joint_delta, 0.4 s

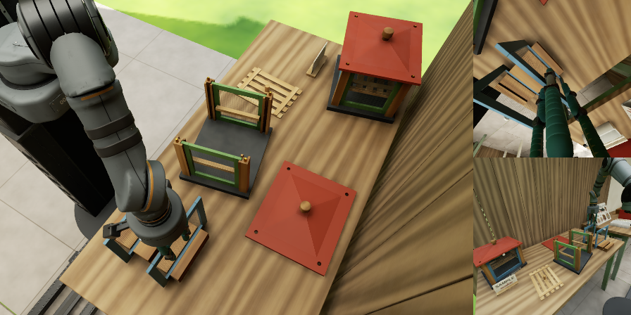R joints -22 54 45 100 -10 40 -133, 536 -148 920, 0 0 -100, 100 0 0, 45. Torso joints 831. Base. Camera 784 -265 1680, -27 43 -86, 86 51 -1

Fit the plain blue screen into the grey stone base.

R500500500500500500500456 B500500500
